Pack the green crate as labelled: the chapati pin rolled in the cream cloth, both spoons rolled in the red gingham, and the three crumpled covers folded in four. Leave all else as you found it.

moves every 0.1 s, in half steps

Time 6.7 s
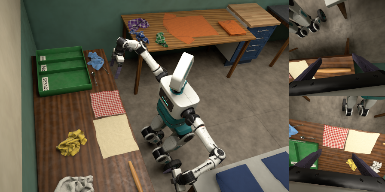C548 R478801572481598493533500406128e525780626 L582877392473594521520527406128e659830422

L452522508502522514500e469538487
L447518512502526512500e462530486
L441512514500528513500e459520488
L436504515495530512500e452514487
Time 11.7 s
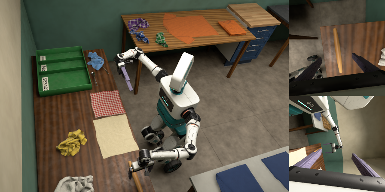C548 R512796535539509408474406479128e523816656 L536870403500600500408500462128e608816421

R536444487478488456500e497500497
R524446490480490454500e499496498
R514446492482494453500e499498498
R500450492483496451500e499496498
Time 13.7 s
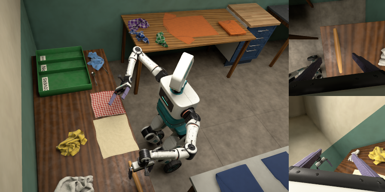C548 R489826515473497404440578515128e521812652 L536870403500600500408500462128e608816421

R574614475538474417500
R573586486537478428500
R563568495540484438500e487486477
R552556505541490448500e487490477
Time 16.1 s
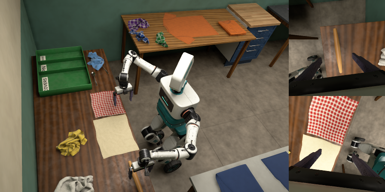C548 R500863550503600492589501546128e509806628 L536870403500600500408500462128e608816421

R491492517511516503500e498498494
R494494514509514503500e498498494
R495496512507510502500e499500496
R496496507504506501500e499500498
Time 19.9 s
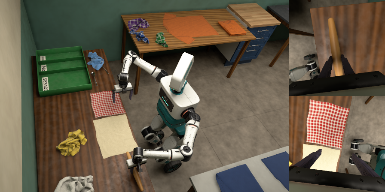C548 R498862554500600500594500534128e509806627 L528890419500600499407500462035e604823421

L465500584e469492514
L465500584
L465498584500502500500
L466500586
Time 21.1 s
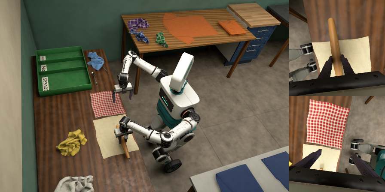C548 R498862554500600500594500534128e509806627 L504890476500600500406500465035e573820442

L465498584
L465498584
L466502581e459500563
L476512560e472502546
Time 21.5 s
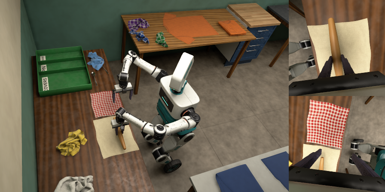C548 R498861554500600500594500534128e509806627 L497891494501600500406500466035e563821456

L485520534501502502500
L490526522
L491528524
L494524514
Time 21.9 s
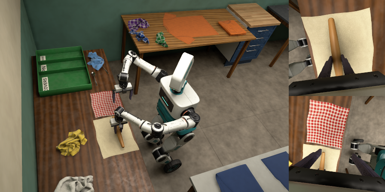C548 R498862554500600500594500534128e509806627 L495897499500600500406500466035e560824461

L499520504
L502518499
L499516498
L500510500
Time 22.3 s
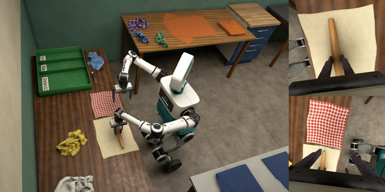C548 R498861554500600500594500534128e509806627 L495901499500600500406500466035e559826462

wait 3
L500500500500500500525
hold
hold
L500498500
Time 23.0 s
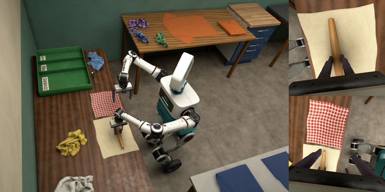C548 R498861554500600500594500534128e509806627 L495901500500600500406500466039e559827462

hold
hold
hold
hold
L500476500
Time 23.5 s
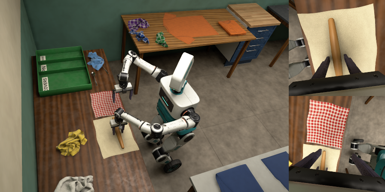C548 R498861554500600500594500534128e509806627 L495901500500600500406500466060e559826462

L500450500
L500440500e501464504
L500446500
L500466500
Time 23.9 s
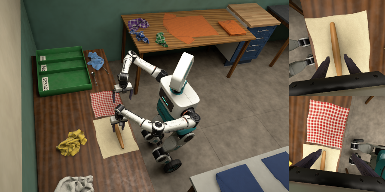C548 R498861554500600500594500534128e509806627 L495889500500600500406500466060e560820462

hold
hold
hold
R505524490500500500476 L528500475500500500493
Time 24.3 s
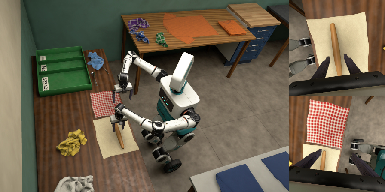C548 R498862554500600500594500534128e509806627 L495888499500600500406500466060e560819462

R511548480500500500460 L554500450500500500485
R512556478500500500460 L563500441
R513556479500500500460 L565500445502500499488e552492430
R513558479 L563500445
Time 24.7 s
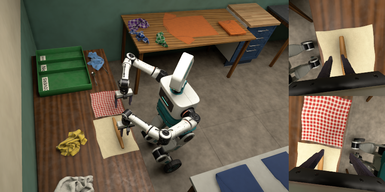C548 R501875549500600500594500535096e507810624 L509888486499600500406499466037e570818446

R512556478500500500460 L564500443499500498493
R512554478500502500460 L564500443
R511554480500500500463e492514480 L561502446
R506548486 L548514460
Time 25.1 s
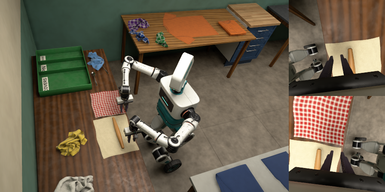C548 R503887544500600501594500534030e504814619 L523888474499600500406499466030e584819433

R502540493 L534528475
R501536498 L526534482
R501536498 L526534482e523508485
R501536498 L526534482
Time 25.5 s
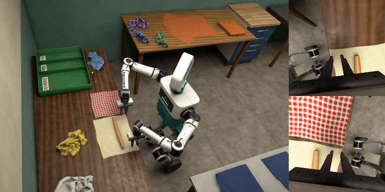C548 R503895543500600500594500534030e503818617 L529896470500600500406500466030e590821428

R502534499 L524530482
R500522500 L515518489
L505506496
hold
hold
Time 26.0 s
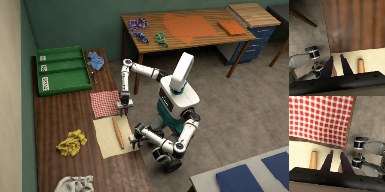C548 R503899543500600500594500534030e503820617 L532899468500600500406500466030e594823426

R500504500 L500506500
R502510499 L501512498
R502514499 L501514498
R502514499 L499512498
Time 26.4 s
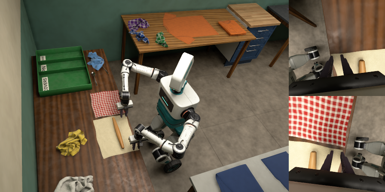C548 R504901543500600500594500535030e502821617 L532901468500600500406500466030e594824426

hold
R500502500 L500502500
hold
hold
R500502500 L500504500
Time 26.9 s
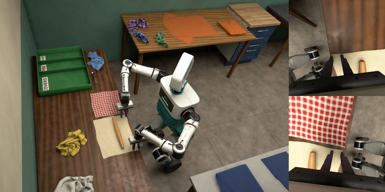C548 R504902543500600500594500534030e502822617 L532902467500600500406500466030e593825426

R500506500 L500506500
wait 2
R500504500500500500492 L500502500500500500492
hold
L500502500500500500492
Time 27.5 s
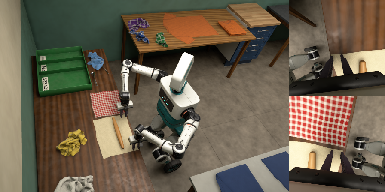C548 R504902543500600500594500534030e502822617 L532903467500600500406500466030e593825426

hold
hold
hold
R498504501500500500494 L499502498500500500494
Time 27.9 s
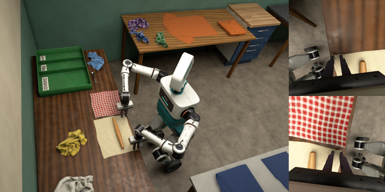C548 R504902543500600500594500534016e502822617 L532903468500600500406500466016e593825426

R496504499 L495502497
R493504498500500500494 L493502498500500500494
R493504498 L493502498
R493504498500500500497 L493502498500500500497
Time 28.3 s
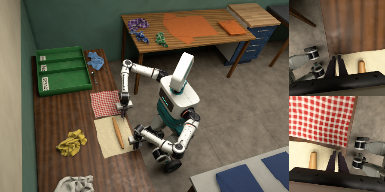C548 R503902542500600500594500534006e502822616 L531903467500600500406500466006e593825426

R493504498 L493502498
R493504498500500500495 L493502498500500500495
R491504499 L493502496
R493504498 L493502496
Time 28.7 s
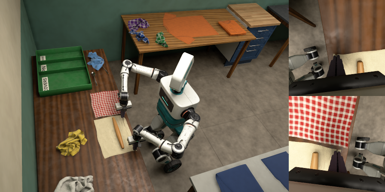C548 R501902542500600500594500534002e502822616 L529903467500600500406500466002e592825426

R496504499
hold
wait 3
R496496499 L495496497
R493490498 L491488497
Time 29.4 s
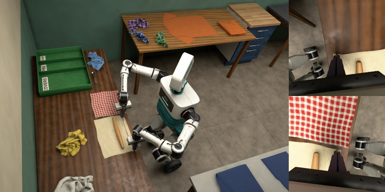C548 R500902542500600500594500534002e502822616 L528902466500600500406500466002e592825427

R493486498e501486498 L491482497
R493482498 L491480497
R488476495 L488478495
R486474494 L484474495
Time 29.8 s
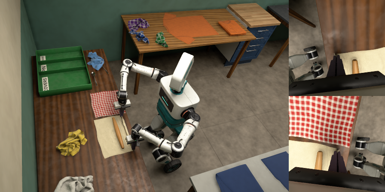C548 R498897541500600500594500534002e502819615 L526897465500600500406500466002e591823427

R483472493 L482470495
R481472493 L482470495
R481476493501500498500 L481476491499500498500
R479480492 L478482490501500498500
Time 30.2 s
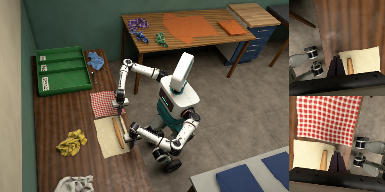C548 R494891539501600500594499534002e503818614 L522891464501600500406501466002e588821429

R476482491501500498500 L476484491501500496500
R476484491501500496500 L474484491501498496500
R474490491503500495500 L474488491501500496500e478492517
R474496491503500495500 L474496491503500495500e475492520
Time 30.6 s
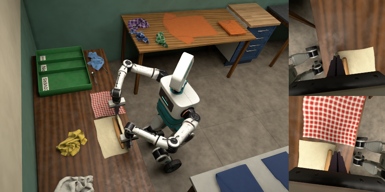C548 R489888537505600502594495534002e502817610 L516888462505600502406505466002e583820433

R474498489503500495500 L474498491503500495500e475500520
R474500489503500495500 L474498491501500496500e473506521
R474502491502500493500 L476502491502500493500e473508523
R477506492502500493500 L476508491502500493500e468508526
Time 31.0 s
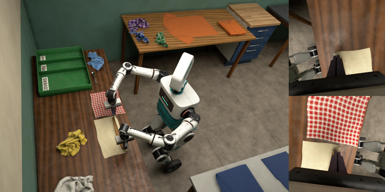C548 R483888535510599504593489534002e502818604 L510888460510599504407511466002e577821438

R477508492502502493500 L476510491502500493500e467510529
R477510492504500493500 L479508492502500493500e468508531
R479512492504500493500 L479510492501500491500
R481512493502500493500 L481514491501500491500
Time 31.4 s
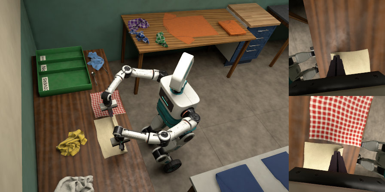C548 R478891533517598506593482534002e502821596 L505891458517598506407518467002e570823445

R484514495502500493500 L483516493502500493500
R483516493504500493500 L484514495502500493500
R484520495504500493500 L484520495503500491500
R486524494502500493500 L484524495502500493500
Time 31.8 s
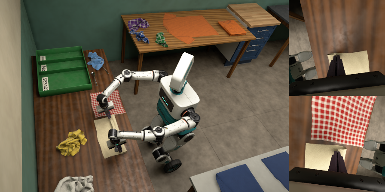C548 R474895532523597508591476533002e502825589 L502895457523597509409525467002e562827456

R491516497501500496500 L491516497501500496500
hold
hold
hold
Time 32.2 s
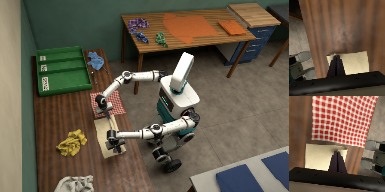C548 R474896532524597509591475533002e503827586 L501896456524597509409526467002e559829462

hold
R496502499499500504512 L495502497497500505512
R491504499497500511520 L493504496495500512520
R488504495494500514500 L490504495496500514500
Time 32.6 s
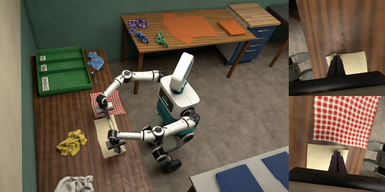C548 R472897531518598507592480534012e502826588 L500897456519598506408520467002e562828457

R484504495494500514521 L486504496496500516521
R484502495496500514500e498488515 L484502496496500514500
R486500494495500512500e500484513 L486500494495498512500
R488500493495500510500e499492511 L484500495497500511500
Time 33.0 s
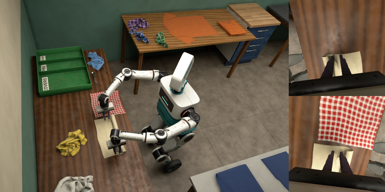C548 R469897530509600503594491534023e502823592 L497897454508600503406509466023e566827450

R486498494497500509500 L484498495497500509500
R484484495495500512500 L484484495495500512500
R484470496495500512500 L488470493495500512500e512472486
R493458498498500507500 L495456497498500507500e510472491
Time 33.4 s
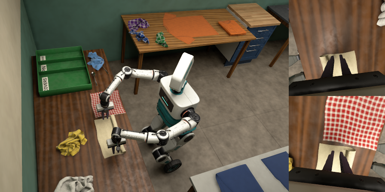C548 R466892529500600500594500534023e502821594 L493892453500600500406500466023e568824448

R502450501 L502450501e507474496
R507448502 L507450502
R509448503 L507448504
R507448502 L507448504
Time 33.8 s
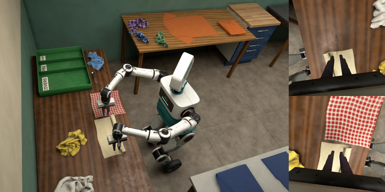C548 R467881530500600500594500534023e502816596 L495881454500600500406500466023e569818447

R505452503 L507452502
R504472501 L504472501
R502492499
hold
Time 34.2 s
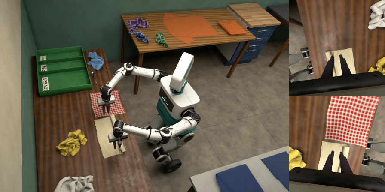C548 R468876530500600500594500534023e503813596 L495876454500600500406500466023e570815447

L500500500
R502500499501498502503
R505504494503490510500
R507506488508482519504
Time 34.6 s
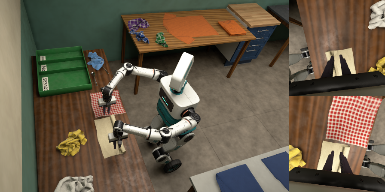C548 R469876529495600502592504539027e503813596 L495876454500600500406500466023e570815447

R508504485511478524500
R508504485511478524500e508478485
R510506484511478524500e508480485
R509504483511478524503
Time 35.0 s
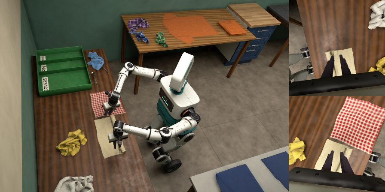C548 R471877525475597508582516555030e505809593 L496876454500600500406500466023e570815447

R509504483511478522500
R509504483509478522500
R507504483509478522500
R509504483511478522503
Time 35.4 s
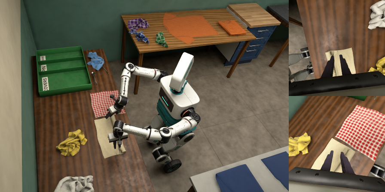C548 R472878521457590510567524570033e506807589 L496876454500600500406500466023e570815447

R509504481511478524500
R509504483511478524500
R511502482511478522500
R511502480511478522503
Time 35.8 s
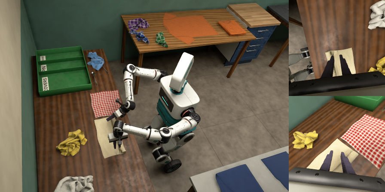C548 R475879517440580509550528582036e508805584 L496876454500600500406500466023e570815447

R509502481511478522500
R511502480511478524500e515488473
R511500480510478524500e516488470
R511500480509478522503
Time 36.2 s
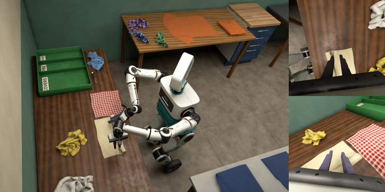C548 R477879512426567503529529591039e511803578 L496876454500600500406500466023e570816447

R511502480511478522500
R513502479511478524500
R512500478511478524500
R512500478511478522503
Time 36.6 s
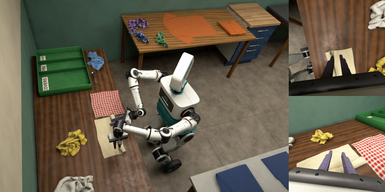C548 R480879508415553494508524597042e514803571 L496876454500600500406500466023e570815447

R513502479511478522500
R514502479511478522500
R514500477511478522500
R514500477511478524503
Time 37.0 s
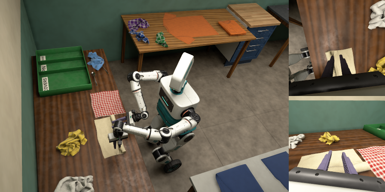C548 R483879503409538483488515598045e517803564 L496876454500600500406500466023e570815447

R514502477510478524500
R516502476511476522500e511514476
R516500476511478522500e503524482
R514504479509480522500e495532489
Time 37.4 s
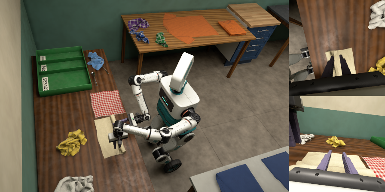C548 R486880497408524470470503595045e520807559 L496876454500600500406500466023e570815447

R514520490506486513500e488544495
R510536499e485552498
R507542504e490552495
R507538504e493548496
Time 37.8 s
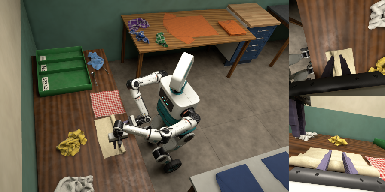C548 R489887497408521466466500594045e517817558 L495875454500600500406500466023e570815447

R504524501500500500500e494530500
hold
hold
hold
R501504502
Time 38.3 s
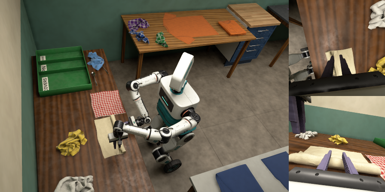C548 R489889497408521466466500594045e516821558 L496876454500600500406500466023e570815447

R502508501
R502508499
R500508500
hold
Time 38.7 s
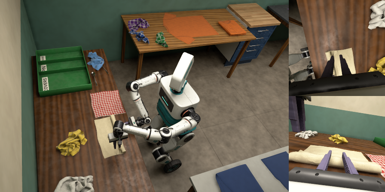C548 R489891497408521466466500594045e516822557 L496876454500600500406500466023e570815447

hold
R495504497
R488506495e492512509
R484506495e488520514
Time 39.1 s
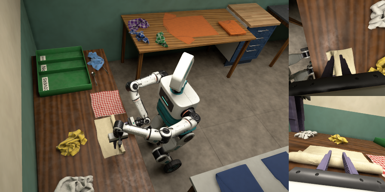C548 R487891497408520467466500594045e515823558 L496875454500600500406500466023e570815447

R481506493e490512514
R481506493e494508508
R481506493
R481506493
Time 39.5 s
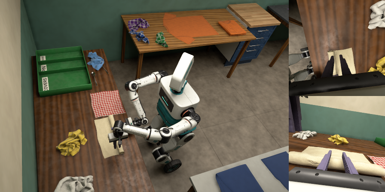C548 R483892495408520467466501594045e514825560 L496875454500600500406500466023e570815447

R481506493
R481506493
R481506491e494512508
R481506491e488518516
